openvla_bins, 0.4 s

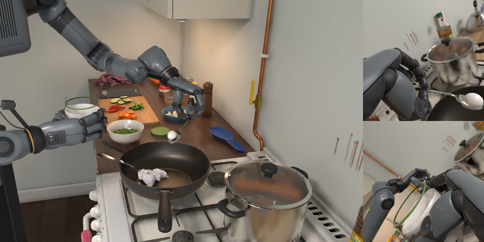R -250 -19 888, 21 -39 90, 98 11 -18, 87, tips 14 -14 121, 28 91 125, 6 89 126, -17 92 121. L 33 -4 993, 14 99 5, -91 11 39, 0, tips 17 -34 107, 24 -51 109, 6 -44 68, -13 -41 60. Camera 627, 3 -92 -40

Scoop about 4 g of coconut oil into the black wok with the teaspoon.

127 127 129 128 127 127 190 128 128 128 128 128 128 128 128 128 128 128 128 126 176 149 165 114 102 0 128 127 128 128 129 128 128 127 127 128 127 127
